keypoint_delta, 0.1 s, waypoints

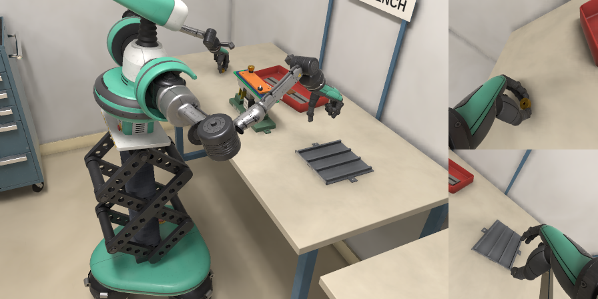R 327 676 1138, 1 100 0, 91 -1 40, 65, tips 15 6 125, 24 86 126, 6 87 125, -10 40 66, -21 39 59. L 12 882 1914, 1 100 0, -44 1 -90, 20, tips 15 -28 124, 24 -62 125, 7 -64 125, -10 -40 60, -21 -40 54. Base. Camera 1750, 1 58 81, 100 -2 0

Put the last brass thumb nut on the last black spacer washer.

R499499501497501497505501501t500499500i500500500m500500500r500500500l500500499 L501465498505500511492501486t501488497i499506498m500506498r500498496l500500498 B501500500
